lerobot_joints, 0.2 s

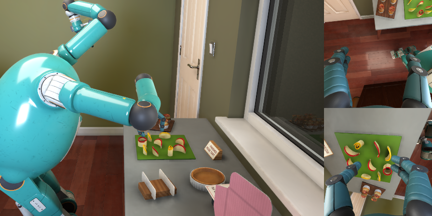R joints 82 69 -50 130 79 -89 -94, 439 -156 124, 21 12 -97, -97 16 -19, 69, tips 0 -48 146, 12 38 147, -12 38 147. L joints 152 24 67 119 52 115 126, 244 429 416, 35 -14 -93, -38 -92 0, 126, tips 0 75 145, 12 -74 147, -12 -74 147. Torso joints 412. Base. Camera 15 -1357 634, 35 89 -30, 94 -35 5
{"right_j1.pos": 82.4, "right_j2.pos": 68.5, "right_j3.pos": -49.5, "right_j4.pos": 129.5, "right_j5.pos": 78.8, "right_j6.pos": -88.7, "right_j7.pos": -93.7, "right_grip.pos": 55, "right_thumb_x.pos": 0.0, "right_thumb_y.pos": -48.2, "right_thumb_z.pos": 145.8, "right_index_x.pos": 11.5, "right_index_y.pos": 37.7, "right_index_z.pos": 146.8, "right_middle_x.pos": -11.5, "right_middle_y.pos": 37.7, "right_middle_z.pos": 146.8, "left_j1.pos": 151.7, "left_j2.pos": 24.2, "left_j3.pos": 67.2, "left_j4.pos": 118.7, "left_j5.pos": 51.9, "left_j6.pos": 115.0, "left_j7.pos": 126.1, "left_grip.pos": 100, "left_thumb_x.pos": 0.0, "left_thumb_y.pos": 75.2, "left_thumb_z.pos": 145.4, "left_index_x.pos": 11.5, "left_index_y.pos": -74.1, "left_index_z.pos": 146.5, "left_middle_x.pos": -11.5, "left_middle_y.pos": -74.1, "left_middle_z.pos": 146.5, "t1.pos": 411.6, "forward.pos": 0.0, "left.pos": 0.0, "turn_left.pos": 0.0}

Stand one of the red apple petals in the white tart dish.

{"right_j1.pos": 81.5, "right_j2.pos": 67.3, "right_j3.pos": -50.6, "right_j4.pos": 126.2, "right_j5.pos": 79.7, "right_j6.pos": -87.8, "right_j7.pos": -99.1, "right_grip.pos": 40, "right_thumb_x.pos": 0.0, "right_thumb_y.pos": -39.2, "right_thumb_z.pos": 145.8, "right_index_x.pos": 11.5, "right_index_y.pos": 25.7, "right_index_z.pos": 146.8, "right_middle_x.pos": -11.5, "right_middle_y.pos": 25.7, "right_middle_z.pos": 146.8, "left_j1.pos": 151.7, "left_j2.pos": 24.2, "left_j3.pos": 67.3, "left_j4.pos": 118.7, "left_j5.pos": 51.9, "left_j6.pos": 115.0, "left_j7.pos": 126.2, "left_grip.pos": 100, "left_thumb_x.pos": 0.0, "left_thumb_y.pos": 75.2, "left_thumb_z.pos": 145.4, "left_index_x.pos": 11.5, "left_index_y.pos": -74.1, "left_index_z.pos": 146.5, "left_middle_x.pos": -11.5, "left_middle_y.pos": -74.1, "left_middle_z.pos": 146.5, "t1.pos": 411.6, "forward.pos": 0.0, "left.pos": -0.2, "turn_left.pos": 0.0}
